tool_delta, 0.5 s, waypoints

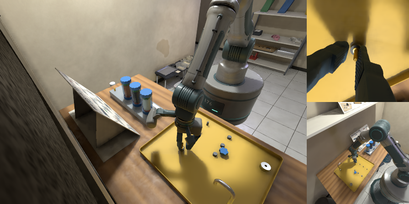R 92 533 363, 0 100 1, -98 0 19, 18. Base. Camera 569, -3 64 77, 100 4 0

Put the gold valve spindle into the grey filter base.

R500500502500501500482 B500500500
